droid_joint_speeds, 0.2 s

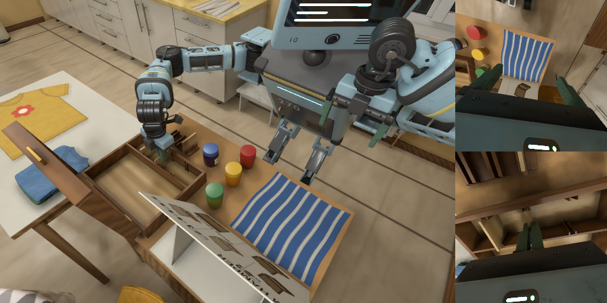R joints 125 47 -90 89 -90 92 -137, 577 -292 64, 1 -1 -100, 1 100 -1, 4. L joints 158 44 -77 107 128 -115 75, 380 206 346, 0 0 -100, 0 100 0, 110. Torso joints 320. Base. Camera 904 248 757, -53 -40 -75, -62 79 2

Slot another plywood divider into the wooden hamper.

[0.00, 0.02, 0.02, 0.00, 0.02, -0.01, -0.02, 0.73, 0.00, 0.00, 0.00, 0.00, 0.00, 0.00, 0.00, 0.00, 0.000, 0.000, 0.000, 0.00]
